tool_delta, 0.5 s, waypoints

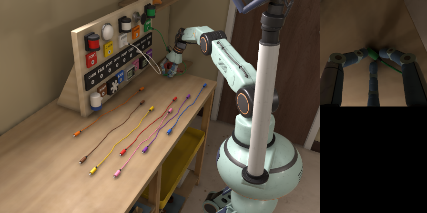R 81 859 1639, -33 94 0, 94 33 -1, 26, tips 0 -21 146, 18 11 146, -18 10 146. Base. Camera 877, 2 56 83, 100 -4 0

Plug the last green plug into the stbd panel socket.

R500496508500500500501t500500500i502500501m500500500 B500500500
